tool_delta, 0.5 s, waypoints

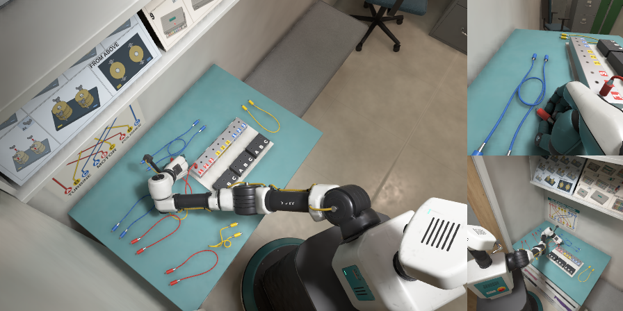R -185 1275 531, -32 85 42, 80 0 61, 6, tips 17 31 106, 18 61 108, 6 43 75, -10 41 66, -20 38 59. Base. Camera 1272, 5 91 41, 100 -5 0

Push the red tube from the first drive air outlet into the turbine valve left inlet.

R496501501500501500494t501507497i501493497m500500494r500500495l500500496 B500500500
